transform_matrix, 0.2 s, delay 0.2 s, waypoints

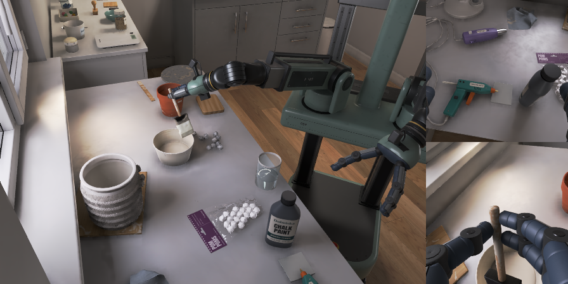R 435 -609 255, -3 -85 -52, -97 14 -19, 5, tips 0 -12 145, 12 10 147, -12 11 146. L 655 -5 297, 60 -48 -64, -62 -79 0, 126, tips 0 75 145, 12 -74 147, -12 -74 147. Camera 1303 -96 853, -72 -30 -62, -41 91 3
right matrix: -0.236 -0.971 -0.025 0.435 -0.505 0.145 -0.851 -0.609 0.830 -0.188 -0.525 0.255; gripper: 0.005; thumb: 0.000 -0.012 0.145; index: 0.012 0.010 0.147; middle: -0.012 0.011 0.146
left matrix: 0.504 -0.618 0.604 0.655 -0.395 -0.786 -0.475 -0.005 0.769 0.001 -0.640 0.297; gripper: 0.126; thumb: 0.000 0.075 0.145; index: 0.012 -0.074 0.147; middle: -0.012 -0.074 0.147

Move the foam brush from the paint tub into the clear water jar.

right matrix: -0.127 -0.990 -0.060 0.468 -0.473 0.113 -0.874 -0.494 0.872 -0.082 -0.483 0.270; gripper: 0.000; thumb: 0.000 -0.002 0.142; index: 0.012 0.001 0.144; middle: -0.012 0.005 0.144
left matrix: 0.499 -0.621 0.605 0.655 -0.393 -0.784 -0.481 -0.005 0.773 0.002 -0.635 0.296; index: 0.012 -0.074 0.146; middle: -0.012 -0.073 0.147
